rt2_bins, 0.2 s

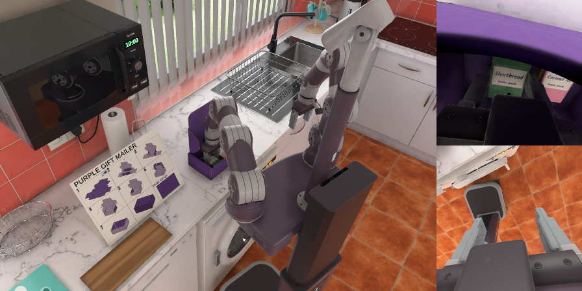R 275 -312 1181, 7 -2 -100, -1 -100 1, 80. L 502 -8 941, 0 0 -100, 20 -98 0, 54. Base. Camera -424 696 2137, 57 -45 -69, -61 -79 2

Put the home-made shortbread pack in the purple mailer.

0 128 128 128 128 128 128 38 128 128 128 129 128 128 68 128 128 128
